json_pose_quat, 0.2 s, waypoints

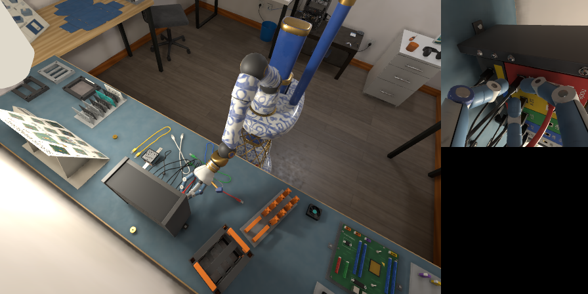R 711 -105 125, 82 -31 -48, 22 -61 77, 19, tips 0 -17 147, 15 8 147, -16 9 147. Base. Camera 915 93 953, -49 -18 -85, -44 89 7
{"arm": {"position": [0.711, -0.105, 0.125], "rotation": [0.333, 0.807, 0.295, 0.388], "gripper": 0.019, "thumb": [0.000, -0.017, 0.147], "index": [0.015, 0.008, 0.147], "middle": [-0.016, 0.009, 0.147]}, "base": [0.000, 0.000, 0.000]}

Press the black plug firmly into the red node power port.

{"arm": {"position": [0.711, -0.106, 0.126], "gripper": 0.004, "thumb": [0.000, -0.009, 0.147], "index": [0.007, 0.004, 0.147], "middle": [-0.010, 0.006, 0.147]}, "base": [0.000, -0.001, 0.001]}
